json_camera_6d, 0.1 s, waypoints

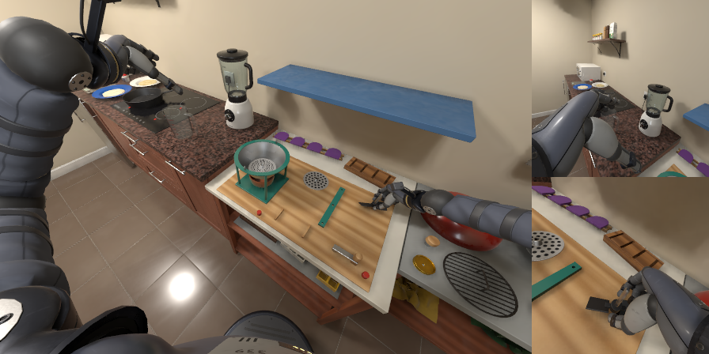R 438 103 704, -30 57 76, 33 -69 64, 19, tips 15 23 125, 16 70 126, 6 44 74, -10 40 66, -21 39 59. L -233 -238 407, 40 -5 92, 62 75 -23, 96, tips 15 12 123, 21 -106 124, 4 -106 125, -13 -107 122, -28 -104 102. Base. Camera 1483, 0 -69 -73
{"right": {"position": [0.438, 0.103, 0.704], "rotation": [-0.893, -0.451, -0.017, 0.334, -0.687, 0.645], "gripper": 0.019, "thumb": [0.015, 0.023, 0.125], "index": [0.016, 0.070, 0.126], "middle": [0.006, 0.044, 0.074], "ring": [-0.010, 0.040, 0.066], "little": [-0.021, 0.039, 0.059]}, "left": {"position": [-0.233, -0.238, 0.407], "rotation": [0.674, -0.661, -0.329, 0.621, 0.749, -0.232], "gripper": 0.096, "thumb": [0.015, 0.012, 0.123], "index": [0.021, -0.106, 0.124], "middle": [0.004, -0.106, 0.125], "ring": [-0.013, -0.107, 0.122], "little": [-0.028, -0.104, 0.102]}, "base": [0.000, 0.000, 0.000]}

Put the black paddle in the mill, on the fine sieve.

{"right": {"position": [0.438, 0.103, 0.704], "rotation": [-0.890, -0.456, -0.022, 0.336, -0.687, 0.645], "gripper": 0.014, "thumb": [0.015, 0.028, 0.125], "index": [0.016, 0.066, 0.126], "middle": [0.006, 0.043, 0.074], "ring": [-0.010, 0.040, 0.066], "little": [-0.021, 0.039, 0.059]}, "left": {"position": [-0.233, -0.238, 0.407], "rotation": [0.674, -0.661, -0.330, 0.621, 0.749, -0.232], "gripper": 0.096, "thumb": [0.015, 0.012, 0.123], "index": [0.021, -0.106, 0.124], "middle": [0.004, -0.106, 0.125], "ring": [-0.013, -0.107, 0.122], "little": [-0.028, -0.104, 0.102]}, "base": [0.000, 0.000, 0.000]}
